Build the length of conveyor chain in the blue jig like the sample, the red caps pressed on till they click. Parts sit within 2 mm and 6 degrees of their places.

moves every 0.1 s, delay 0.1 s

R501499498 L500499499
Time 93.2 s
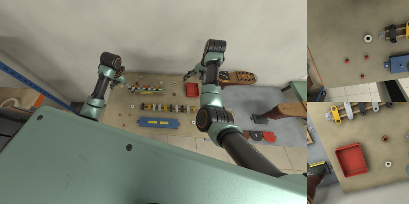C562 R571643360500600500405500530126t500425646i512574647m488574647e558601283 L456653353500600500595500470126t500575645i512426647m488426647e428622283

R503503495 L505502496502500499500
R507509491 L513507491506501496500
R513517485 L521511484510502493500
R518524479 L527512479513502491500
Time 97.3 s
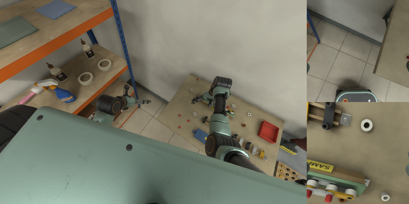C562 R591677337500600500405501530126t500425646i512574647m488574647e570618261 L480648333535578552593480468126t500575645i512426647m488426647e435622229

hold
hold
hold
hold
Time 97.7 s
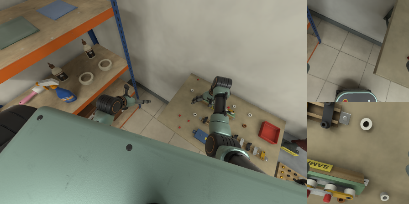C562 R590678338500600500405500530126t500425646i512574647m488574647e567618261 L479648333534578552593480468126t500575645i512426647m488426647e432622230

R503497493500508500500t500501500i500499500m500499500
R509497488500515500500t500510500i500490500m500490500
R513498485500519500500t500512500i500488500m500488500
R513499485500519500500t500511500i500489500m500489500
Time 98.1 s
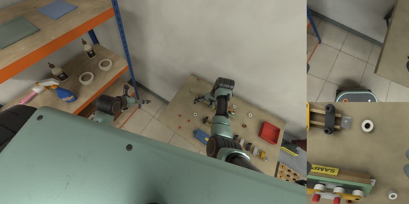C562 R593677335500600500410500543120t500431646i512568647m488568647e570619259 L480648333535578552593480468126t500575645i512426647m488426647e433622230

R513499485500520500500t500508499i500490499m500490499
R512499485500520500500t500506500i500489500m500489500
R512498486500520500500t500506500i500489500m500489500
R512499485500520500500t500506500i500488500m500488500
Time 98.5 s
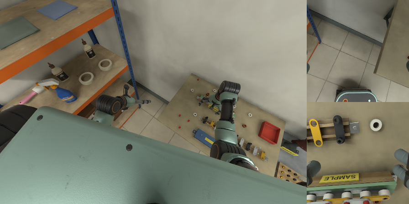C562 R599677328500600500427500569093t500442646i512552647m488552647e574621253 L479648333535578552593480468126t500575645i512426647m488426647e432622230

R512499485500520500500t500507500i500489500m500489500
R512500485500520500500t500508500i500489500m500489500
R512500485500520500500t500508500i500490500m500490500
R513500485500520500500t500509500i500495500m500495500
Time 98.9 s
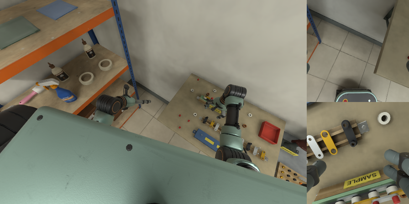C562 R603677323500600500450500587072t500451646i512540647m488540647e578623248 L479648333535578552593480468126t500575645i512426647m488426647e432622230

R512501485500519500500t500509500i500496500m500496500
R512501486500519500500t500509500
R512501485500519500500t500501499i500495499m500495499
R512501485500520500500t500511498i500488498m500488498
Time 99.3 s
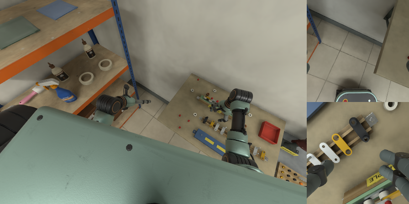C562 R609678317500600500476500597058t500460646i512536647m488536647e582623242 L479648333535578552593480468126t500575645i512426647m488426647e432622230

R512502486500520500500t500504500i500497500m500497500
R511502486500520500500t500515498i500493499m500493499
R511503485500520500500t500498501i500506501m500506501
R512503485500519499500
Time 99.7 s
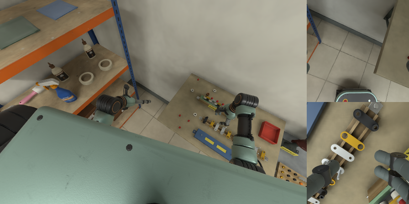C562 R613679311500600500504500600042t500470645i512529646m488529646e586623237 L479648333535578552593480468126t500575645i512426647m488426647e432622230

R512503486500519500500
R512502486500520500500
R511503485500520500500
R511504486500520500500
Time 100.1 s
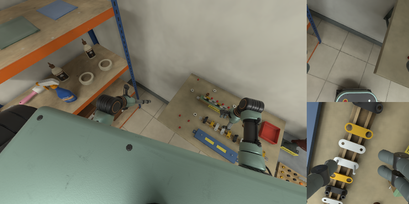C562 R618680306500600500528500596054t500464646i512535647m488535647e590622233 L479648333535578552593480468126t500575645i512426647m488426647e432622230

R512504486500520500500
R511505486500519500500
R511504486500519500500
R511505486500520500500
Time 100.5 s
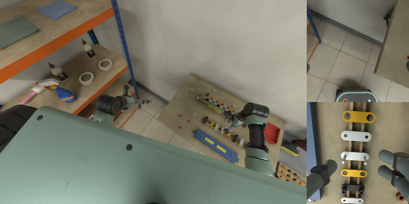C562 R623683300500600500557500582054t500463646i512535647m488535647e595621226 L479648333534578552593480468126t500575645i512426647m488426647e432622230

R511505486500519500500
R510504487500517499500
R505502492500511499500
hold
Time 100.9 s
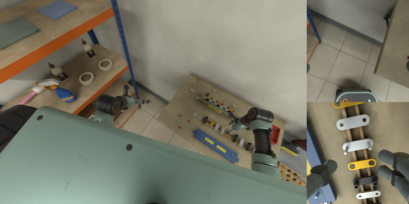C562 R627685296500600499574500567054t500463646i512535647m488535647e598619222 L479648333534578552593480468126t500575645i512426647m488426647e432622230

hold
hold
hold
hold
hold
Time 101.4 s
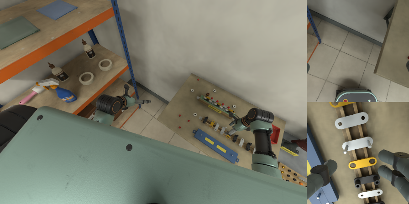C562 R627685296500600499575500567054t500463646i512535647m488535647e598619222 L479648333534578552593480468126t500575645i512426647m488426647e432622230

R500499500
hold
R499499500
hold
R498500499
R497508499
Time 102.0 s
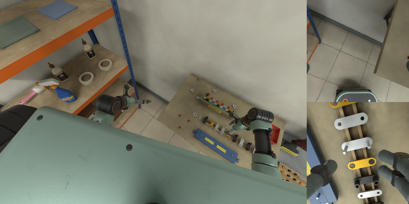C562 R627685296500600499575500567054t500463646i512535647m488535647e598620222 L479648333534578552593480468126t500575645i512426647m488426647e432622230

R496517499501499501500
R496523499
R498523499
R499520499
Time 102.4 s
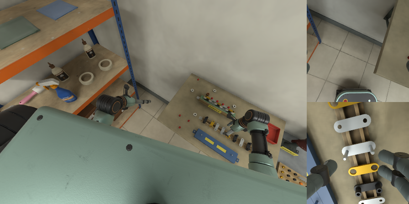C562 R626692296499600500574500567054t500463646i512535647m488535647e595621224 L479648333534578552593480468126t500575645i512426647m488426647e432622230

R499516499
R499508499
R499502499
hold
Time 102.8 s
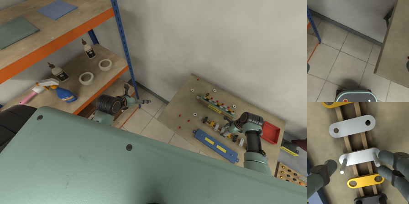C562 R626698296499600500574500567054t500463646i512535647m488535647e594621225 L479648333534578552593480468126t500575645i512426647m488426647e432622230

Rt500505500i500496500m500496500
Rt500512500i500488500m500488500
Rt500512500i500488500m500488500
Rt500503499i500498499m500498499
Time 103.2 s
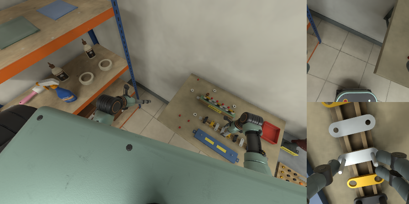C562 R626698296499600500574500567041t500470646i512530647m488526647e594621225 L479648333534578552593480468126t500575645i512426647m488426647e432622230

Rt500504498i500496498m500500499
Rt500506498i500494498m500500499
hold
Rt500507499i500492499m500497500
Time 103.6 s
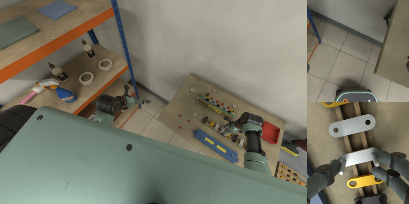C562 R626698296499600500574500567040t500471645i512531647m488525646e594621225 L479648333534578552593480468126t500575645i512426647m488426647e432622230

Ri500491499
Rm500498500
Ri500490498
Rt500503499i500492498m500501500
R499494500t500502500i500493499
R499490499500499500500m500502500
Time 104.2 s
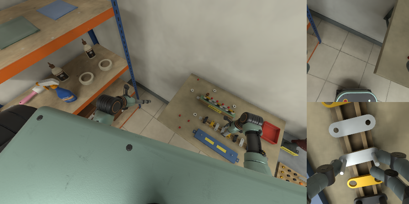C562 R626697296499600500574500567040t500471646i512531647m488524646e594621225 L479648333534578552593480468126t500575645i512426647m488426647e432622230

R496489498500493500500t500504499
R493491496500485500500i500495499
R490492495500481500500
R490493494500480500500i500494499
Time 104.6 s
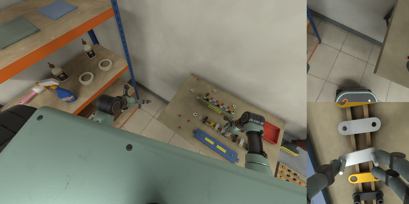C562 R624694295499600500564500577040t500470646i512531647m488525646e594621223 L479648333534578552593480468126t500575645i512426647m488426647e432622230

R490494494500480500500t500505499i500493499m500499500
R490494495500480500500t500506499i500492499m500498500
R490496495501481500500
R489498494501481501500t500507498i500491498
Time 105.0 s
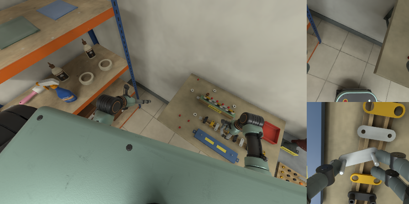C562 R620692293500600500537500593039t500471646i512531647m488524646e592622219 L479648333534578552593480468126t500575645i512426647m488426647e432622230

R489498494500480501500t500504499i500492498
R489498494500480500500t500502499i500493498m500502500
R489499494500481500500i500493499
R489499493500481500500i500494499
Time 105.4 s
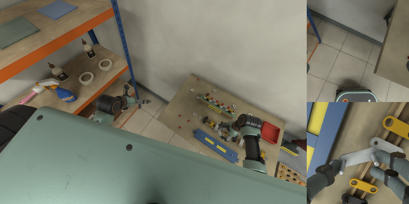C562 R616692291499600500510500599040t500470645i512530647m488525646e590623216 L479648333534578552593480468126t500575645i512426647m488426647e432622230

R489498494500481500500t500505499
R489499493501480500500t500506499i500494499m500499500
R489499494501480500500t500507499i500493499m500498500
R489499493500480500500
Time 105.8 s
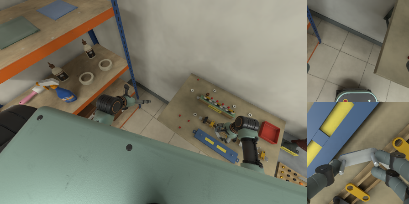C562 R611692289499600501482499598040t500471645i512530647m488525646e588623213 L479648333534578552593480468126t500575645i512426647m488426647e432622230

R489498495500481500500t500507499i500491498m500498500
R489499494500481500500t500506499i500491498
R489499494500481500500t500503499i500493498m500501500
R489499494500481501500m500502500
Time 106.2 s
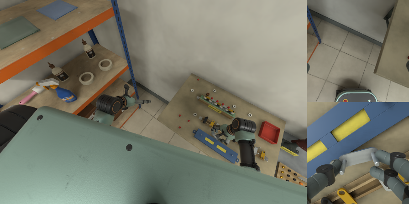C562 R608692287499600500459499591039t500471646i512531647m488523646e586624211 L479648333534578552593480468126t500575645i512426647m488426647e432622230

R489499494500481501500
R490500494500482500500i500494499
R493500496501488500500t500505499
Rt500506499i500493499m500499500
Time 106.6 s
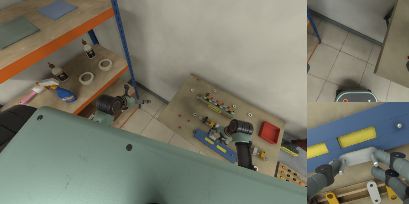C562 R604692285498600500437499577040t500470645i512530647m488525646e583624209 L479648333534578552593480468126t500575645i512426647m488426647e432622230

Rt500507499
Ri500492499m500498500
Rt500507498i500491498
Rt500505499
R497501497503500498500t500502500i500493499m500502501
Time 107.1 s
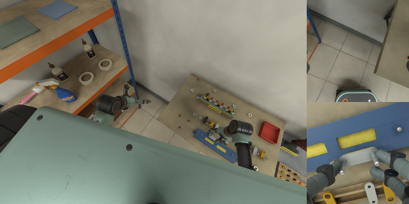C562 R603692285498600501436498577038t500471645i512531647m488523646e582624209 L479648333534578552593480468126t500575645i512426647m488426647e432622230

R493503492508500496500
R489505488511500494500m500502500
R488505487513500493500t500504499i500494499
R490506490511500495500
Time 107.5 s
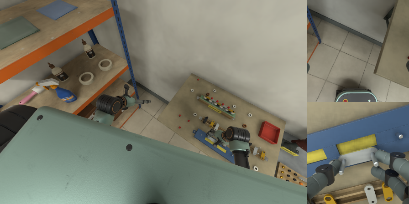C562 R600694282505599514435493576041t500470646i512530647m488525646e577623198 L479648333534578552593480468126t500575645i512426647m488426647e432622230

R494506495
R498505500
R500505501
R500503499
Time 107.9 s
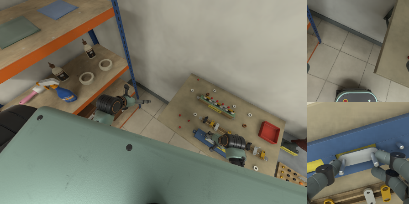C562 R599696281507598519435490575040t500470646i512530647m488526646e575622195 L479648333534578552593480468126t500575645i512426647m488426647e433622230

R498501497
R498500496
R500499497498500502500
R502500499495500504500
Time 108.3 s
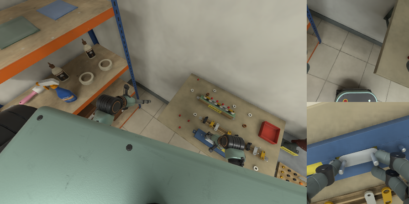C562 R599697280506598518435490576040t500470646i512530647m488526646e575622195 L479648333535578552593480468126t500575645i512426647m488426647e433622230

R503501502492500505500
R502502503489500505500
R502502504488500504500
R501501503490500503500
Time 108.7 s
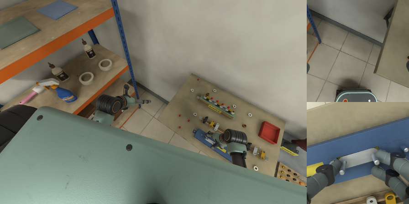C562 R599698281499600505436496577040t500471646i512531647m488526646e578624203 L479648333534578552593480468126t500575645i512426647m488426647e433622230

hold
hold
hold
hold
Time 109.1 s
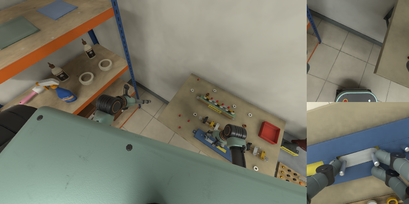C562 R599698281498600500436499577040t500471646i512531647m488526646e578625206 L479648333534578552593480468126t500575645i512426647m488426647e433622230

hold
R500500500
hold
hold
hold
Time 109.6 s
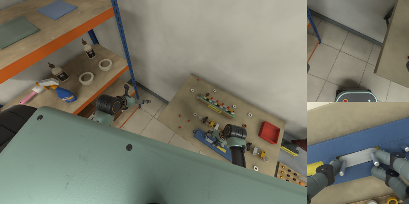C562 R600698281498600500436499577041t500470646i512531647m488526646e578625206 L479648333534578552593480468126t500575645i512426647m488426647e433622230

Rt500502500i500497500
Rt500499500i500499500
Rt500498500i500502500m500502500
Rt500497500i500503500m500503500
Rt500496500i500504500m500505500
Rt500494500i500505500m500508500
Ri500503500
Rt500497500
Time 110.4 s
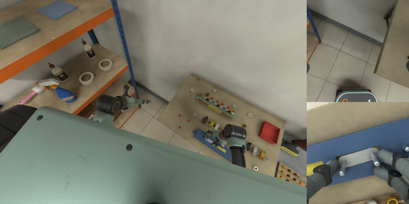C562 R600698281498600500436499577052t500465646i512535647m488532646e578625206 L479648333534578552593480468126t500575645i512426647m488426647e432622230

hold
hold
R500496499
R499491499i500500499m500501501
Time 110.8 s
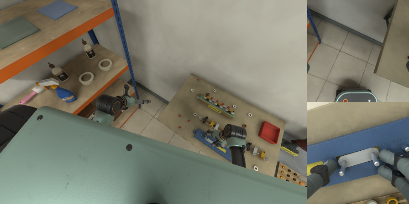C562 R600698281498600500436499577055t500463646i512536647m488534646e578625206 L479648333534578552593480468126t500575645i512426647m488426647e433622230

R499485499
R500480499
R506479498500504500500
R517480495500511500500
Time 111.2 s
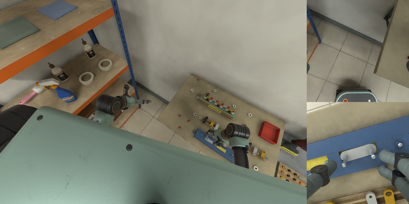C562 R600691281498600500437499578055t500463646i512536646m488536647e581624204 L479648333535578552593480468126t500575645i512426647m488426647e433622230

R526486493500517500500
R532491492500520500500
R532496491499520500500
R532497491499520500500
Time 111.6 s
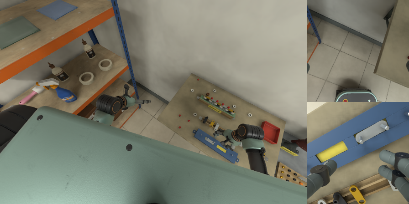C562 R612687278498600500459499591055t500463646i512536646m488536647e594618201 L479648333534578552593480468126t500575645i512426647m488426647e432622230

R532497491500521500500
R532497492500520500500
R532498492500520500500
R532498492500520499500
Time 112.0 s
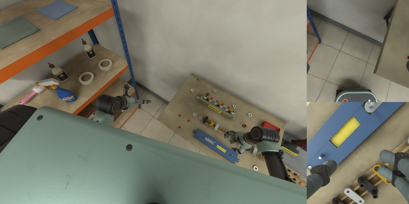C562 R626686274498600500487499599055t500463646i512536646m488536647e606611200 L479648333535578552593480468126t500575645i512426647m488426647e432622230

R532498491500520499500
R532497491500520500500
R532497492500520500500
R531499492500519499500
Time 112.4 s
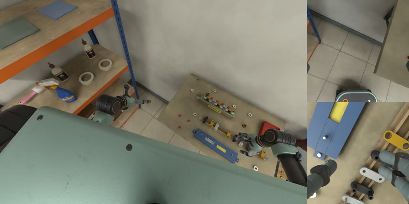C562 R639685271498600500516500599055t500463646i512536646m488536647e613604199 L479648333534578552593480468126t500575645i512426647m488426647e432622230

R532500492500519499500
R532500491500520499500
R532500492500520500500
R532501491499520500500
